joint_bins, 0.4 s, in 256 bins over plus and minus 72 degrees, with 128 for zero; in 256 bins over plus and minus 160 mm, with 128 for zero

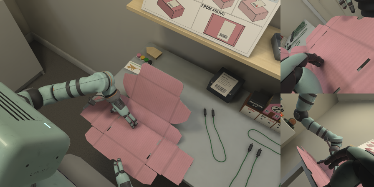R joints -34 13 -22 133 88 -46 -68, 239 -43 826, 41 57 -71, 41 58 71, 53, tips 13 7 105, 18 72 105, 3 73 105. L joints 36 35 -34 103 99 -92 -15, 419 86 807, -2 0 -100, 1 100 0, 81, tips 13 22 97, 18 -100 97, 3 -101 98. Torso joints 233. Base. Camera 118 -226 1653, 45 32 -83, 59 -81 0

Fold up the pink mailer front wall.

135 126 128 120 130 129 126 169 128 128 128 128 128 128 128 128 128 127 127 128 126 127 129 126 255 128 128 128 128 128 128 128 128 128 128 128 128 128
